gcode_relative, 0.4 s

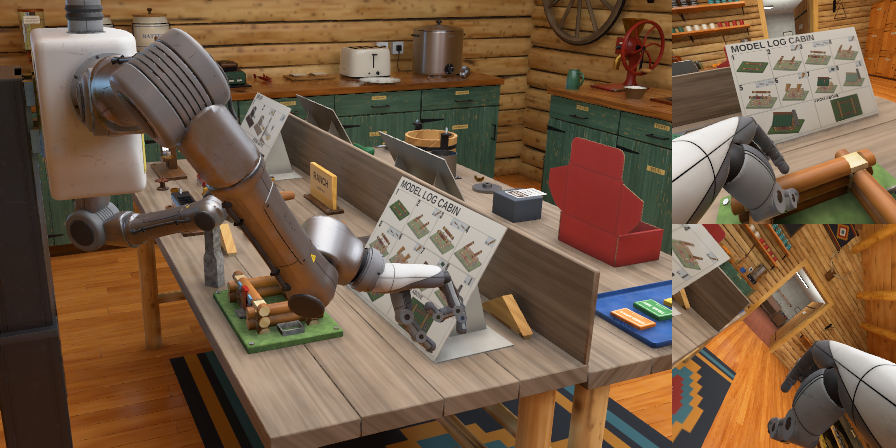R 476 -591 219, 36 -29 -89, 92 -7 39, 22, tips 14 24 134, 16 78 135, 7 47 80, -11 43 71. L 449 28 83, 9 -45 -89, -100 -3 -8, 12, tips 15 -30 134, 17 -68 135, 7 -48 68, -11 -47 60. Base. Camera -56 -1453 729, 36 88 -32, 92 -38 0

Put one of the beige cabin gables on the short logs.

T1 G91 G1 X79.7 Y-44.0 Z24.4 A2.7 B-2.6 C-10.7 S21.5
T2 G91 G1 X14.5 Y34.1 Z51.6 A1.5 B-1.4 C0.3 S20.0
T2 M100 (thumb) -1.1 4.5 -0.1
T2 M100 (index) 0.1 -6.4 -0.1
T2 M100 (middle) 0.0 1.0 7.7
T2 M100 (ring) 0.0 1.3 6.4
